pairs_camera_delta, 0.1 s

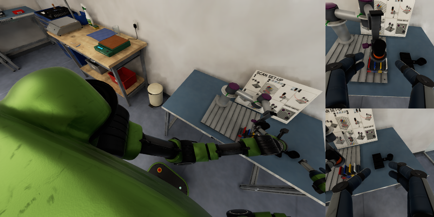R 701 273 508, 59 -15 79, 70 59 -40, 39, tips 0 -29 145, 12 28 147, -12 28 147. L 599 142 626, 50 -22 84, 80 50 -34, 70, tips 0 44 145, 12 -43 146, -12 -42 147. Base. Camera 1628, 0 -56 -83

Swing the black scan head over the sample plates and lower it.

R: position x=+0 y=+0 z=+0 thumb thumb_x=+0 thumb_y=+0 thumb_z=+0 index index_x=+0 index_y=+0 index_z=+0 middle middle_x=+0 middle_y=+0 middle_z=+0 | L: position x=-27 y=+16 z=-38 rotation rx=+0.0 ry=-0.2 rz=-0.2 grip=+1 thumb thumb_x=+0 thumb_y=+0 thumb_z=+0 index index_x=+0 index_y=+0 index_z=+0 middle middle_x=+0 middle_y=+0 middle_z=+0 | base forward=+0 left=+0 turn_left=+0.0
